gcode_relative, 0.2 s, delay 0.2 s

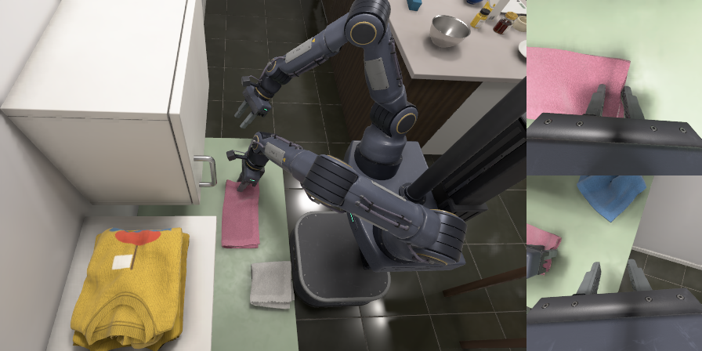R 543 -294 930, 54 22 -81, 38 -93 0, 43. L 543 -88 818, 33 12 -94, 0 -99 -13, 27. Base. Camera 564 425 1735, -10 -51 -85, -100 4 9

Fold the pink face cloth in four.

T2 G91 G1 X0.0 Y3.4 Z0.3 A0.2 B-0.2 C0.0 S12.6
